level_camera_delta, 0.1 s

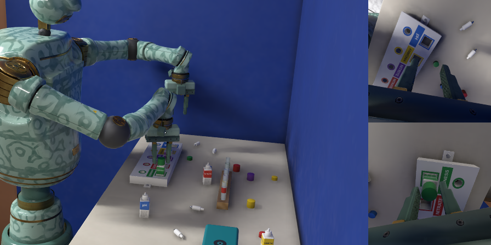R -45 649 1560, 0 100 0, -98 0 -22, 35. L 7 555 1831, 0 100 0, 99 0 16, 40. Base. Camera 731, 2 31 95, 100 -5 0

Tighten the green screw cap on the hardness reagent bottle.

R500500500500500500500 L500500500 B500500500
